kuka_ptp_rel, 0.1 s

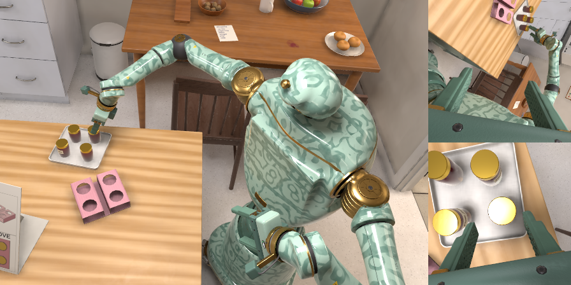R joints 67 82 -74 89 -132 72 35, 474 -591 105, 28 -23 -93, -65 -76 -1, 60. L joints 89 58 -48 117 149 -91 89, 408 141 424, 5 -77 -64, -6 -64 76, 70. Torso joints 307. Base. Camera 778 403 1225, -44 -48 -76, -81 57 11

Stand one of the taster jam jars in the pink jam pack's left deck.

R: PTP_REL {A1 -0.03, A2 -0.08, A3 0.04, A4 -0.51, A5 0.13, A6 -0.01, A7 -0.06}
L: PTP_REL {A1 -0.02, A2 -0.05, A3 -0.03, A4 -0.09, A5 -0.01, A6 -0.03, A7 -0.04}
